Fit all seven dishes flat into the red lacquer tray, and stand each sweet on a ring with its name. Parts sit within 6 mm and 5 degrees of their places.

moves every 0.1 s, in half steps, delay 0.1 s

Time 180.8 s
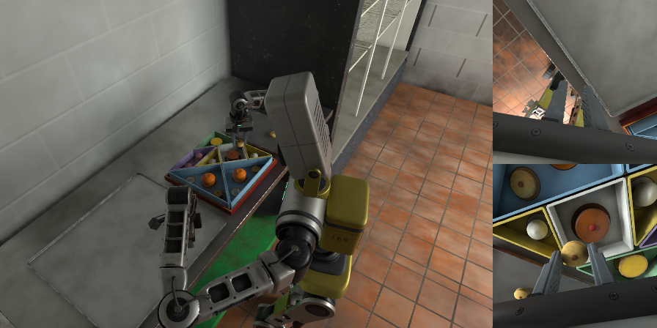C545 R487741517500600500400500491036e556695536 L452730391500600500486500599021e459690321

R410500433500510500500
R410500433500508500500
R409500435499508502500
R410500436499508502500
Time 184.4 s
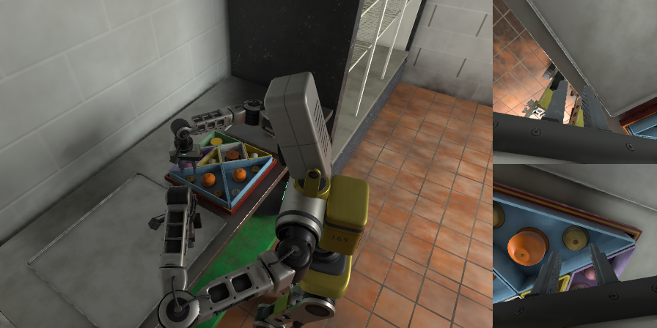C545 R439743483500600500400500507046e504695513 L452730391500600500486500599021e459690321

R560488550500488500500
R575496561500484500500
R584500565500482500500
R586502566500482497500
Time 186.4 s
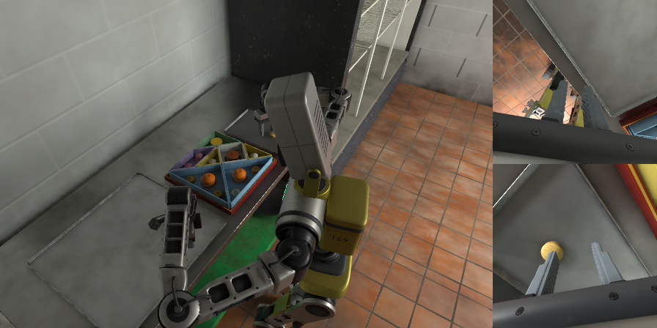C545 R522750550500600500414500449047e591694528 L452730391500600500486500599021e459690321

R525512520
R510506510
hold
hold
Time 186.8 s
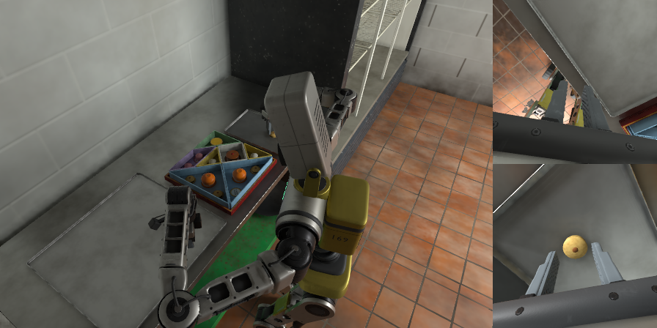C545 R529753555500600500416500445047e595693526 L452730391500600500486500599021e459690321

hold
R498508499
R497516498
R498520499
R500520500500500500497
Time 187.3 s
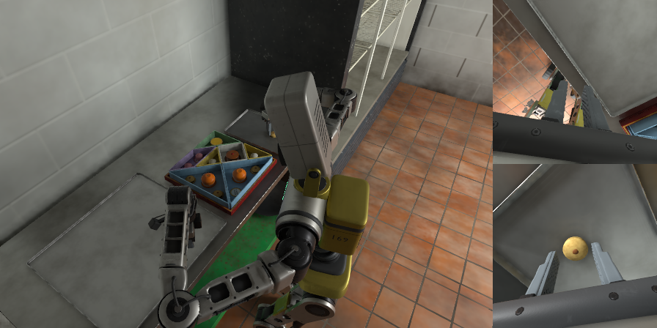C545 R528755555500600500416500445047e594693526 L452730391500600500486500599021e459690321

R500516500
R500510500500500500497
R500506500
R499502502500500500497
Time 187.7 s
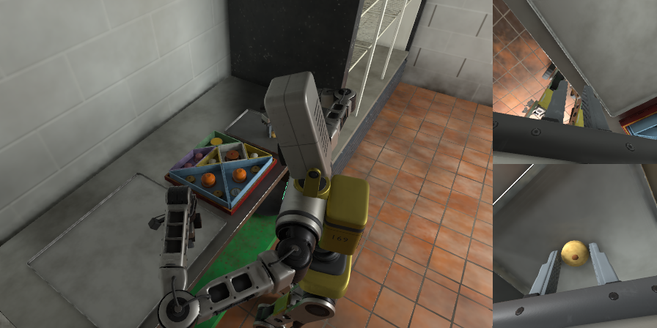C545 R528758555500600500416500445041e594693526 L452730391500600500486500599021e459690321

hold
R498500499500500500497
hold
R500500500
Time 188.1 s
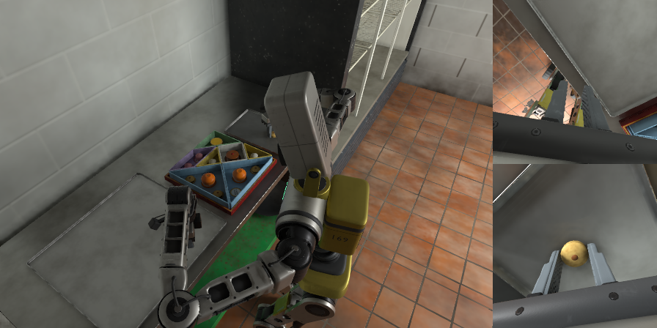C545 R528759555500600500416500445037e594693526 L452730391500600500486500599021e459690321

R500498500
R500494500
R500484500
R500464500
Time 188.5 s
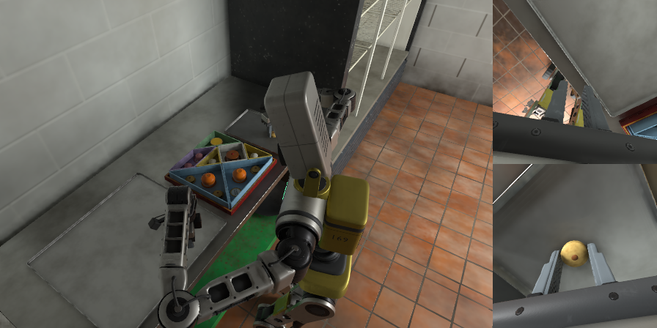C545 R528757555500600500416500445037e594693526 L452730391500600500486500599021e459690321

R500446497
R494434491500498500500
R485434480500494500500
R467452460500490500500
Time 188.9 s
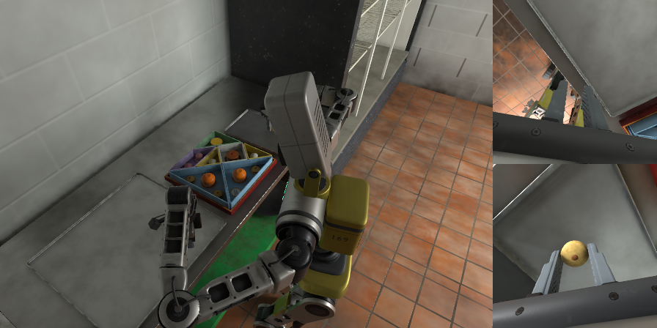C545 R527746553500600500417500445037e595693526 L452730391500600500486500599021e459690321

R452472439500486500500
R442488422500482500500
R438498412500480500500
R438502407498478499500
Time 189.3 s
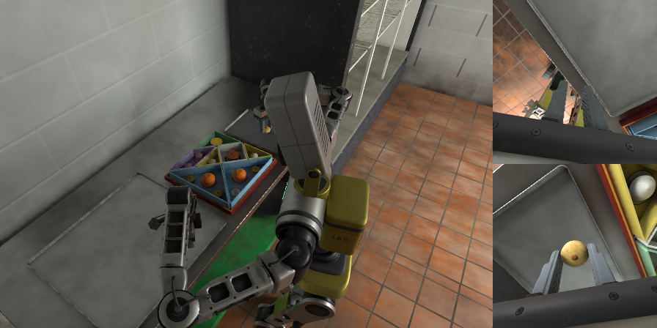C545 R515740537500600500425500434037e587693530 L452730391500600500486500599021e459690321

R440500405498478499500
R444500403500478500500
R448500401500480500500
R451500399499480502500
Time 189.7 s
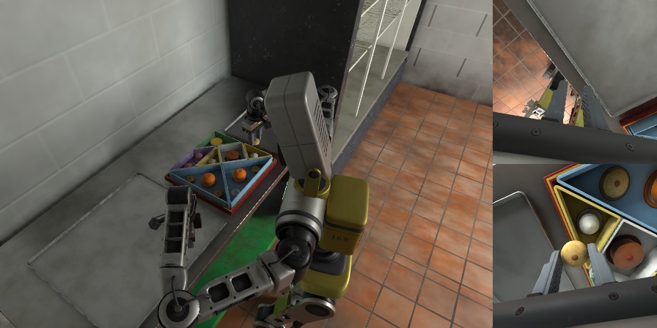C545 R505741519500600501435501424037e577694533 L452730391500600500486500599021e459689321

R453500398499478502500e413502512 Le502500501
R455500397500478500500
R458498397500480500500
R462500395498480499500
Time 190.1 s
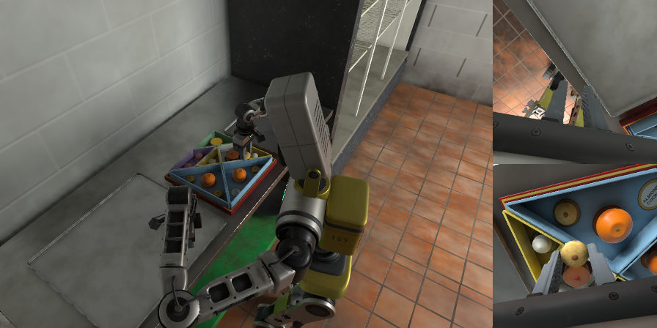C545 R495740497500600501448501415037e557695536 L452730391500600500486500599021e459690321

R465500394497480500500
R471502396497480500500
R475502404499480502500
R482508426500484500500e425496471
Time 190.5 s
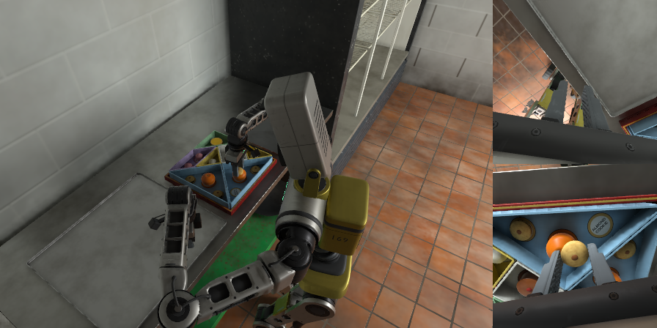C545 R488741475500600500461500408037e534696532 L452730391500600500486500599021e459689321

R488518447500490500500
R494526471
R498532489
R498536499
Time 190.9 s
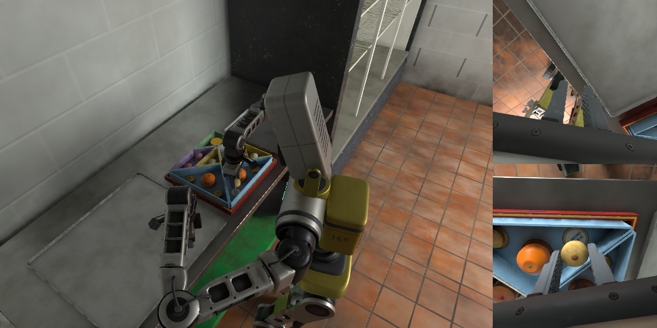C545 R486745465500600501467501406037e522696527 L452730391500600500486500599021e459689321

R500538500
R500536500
R500532500
R500526503500498500500
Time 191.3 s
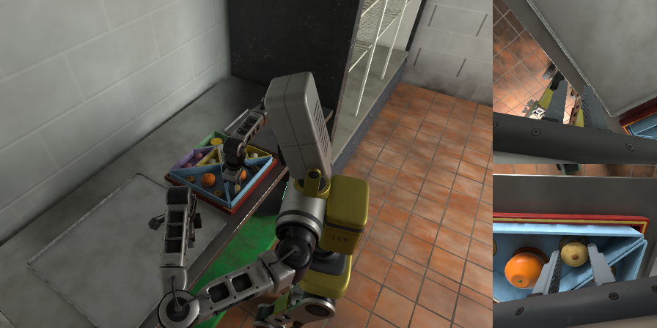C545 R486753465500600500467500406037e522700527 L452730391500600500486500599021e459689321

R500520500
R500512500
R500508500
hold
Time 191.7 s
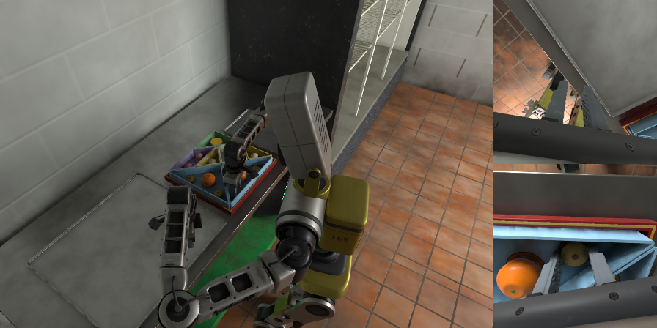C545 R486756465500600500467500405037e523702527 L452730391500600500486500599021e459689321

hold
hold
R500502500500500500504
hold
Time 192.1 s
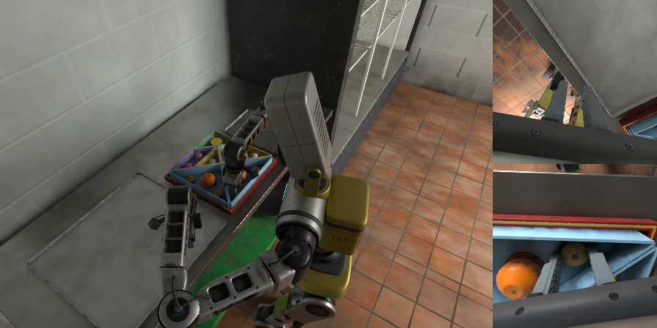C545 R486756465500600500467500405040e523702527 L452730391500600500486500599021e459689321

hold
hold
R500496500
R500492500
R500474500
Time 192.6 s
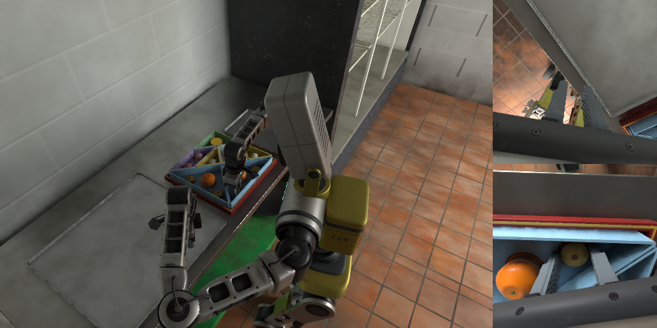C545 R486756465500600500467500405041e523702527 L452730391500600500486500599021e459689321

R500450500
R499426504500502500500
R502408511500506500500
R507404527500512500539
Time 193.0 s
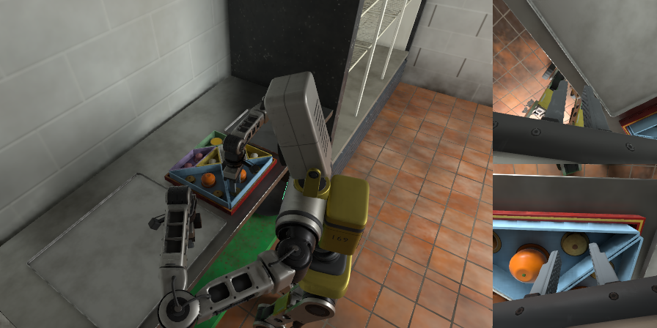C545 R486744466500600500466500406041e523696527 L452730391500600500486500599021e459689321

R513416551500522500500
R520440576501532498500
R527468593500540497500
R532486599500542500500
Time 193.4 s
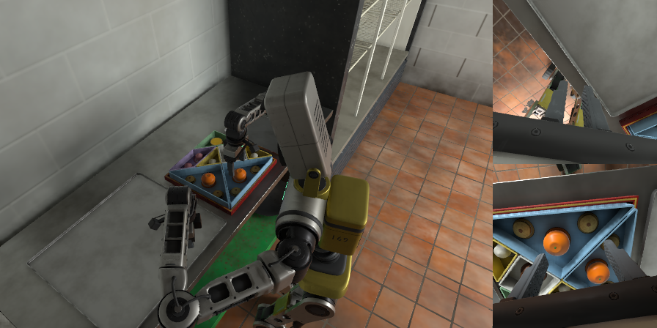C545 R489728478500600500450500414080e536691533 L452730391500600500486500599021e459689321

R539496601500544500500
R544500600501544498500
R547502600501546498500
R552500596500546500500
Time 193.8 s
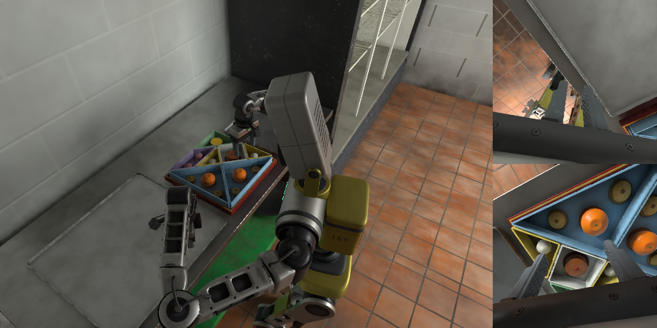C545 R497727499500600500425500434080e559693536 L452730391500600500486500599021e459689321

R557500592500544500500
R561500590503544500500
R563500587503544500500
R568500583500544500500e583506476
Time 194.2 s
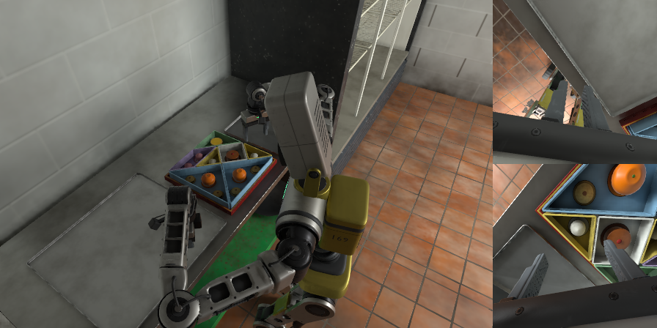C545 R508727517500600500409500459080e575693534 L452730391500600500486500599021e459689321

R571500580500544500500e576508473
R568500570501540498500e563508474
R558500556501534498500e547506475
R541500539500524500500
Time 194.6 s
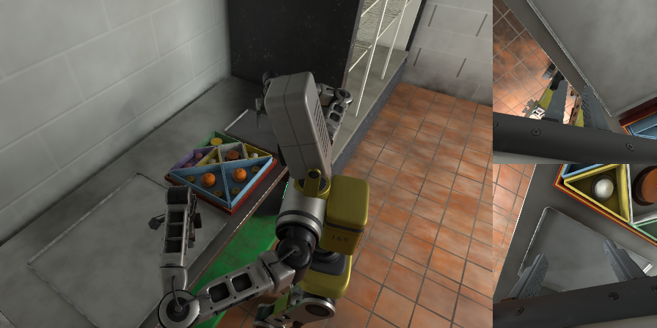C545 R523727534500600500401500490080e591695528 L452730391500600500486500599021e459689321

R524500522500514500500
R510500510
R503500502501502498500
hold
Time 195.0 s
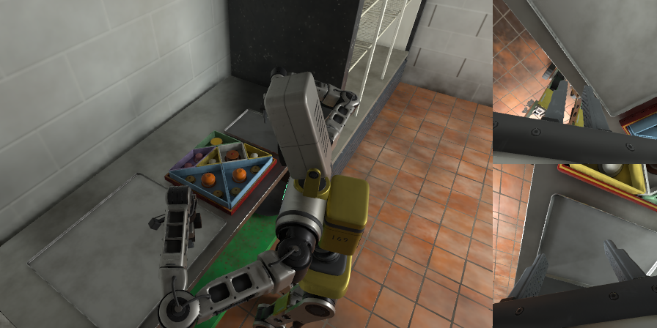C545 R529727539500600499400500502080e596695525 L452730391500600500486500599021e459689321

hold
hold
hold
hold
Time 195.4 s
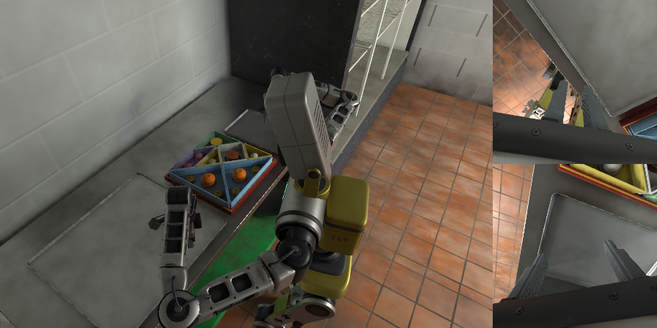C545 R529727539500600500400500502080e596695525 L452730391500600500486500599021e459689321

hold
hold
hold
hold
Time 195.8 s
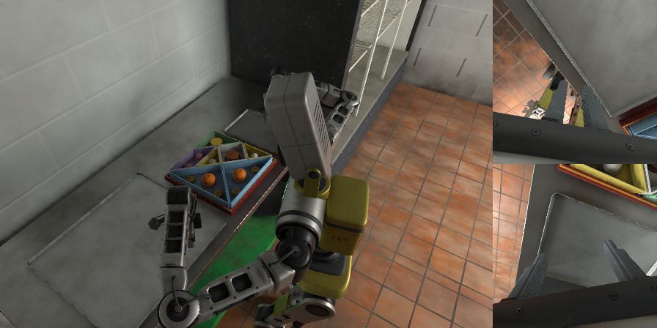C545 R529727539500600500400500502080e596695525 L452730391500600500486500599021e459689321

hold
hold
hold
hold
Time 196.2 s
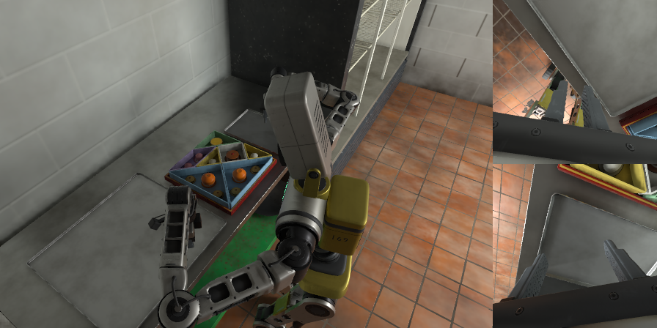C545 R529727539500600500400500502080e596695525 L452730391500600500486500599021e459689321

done
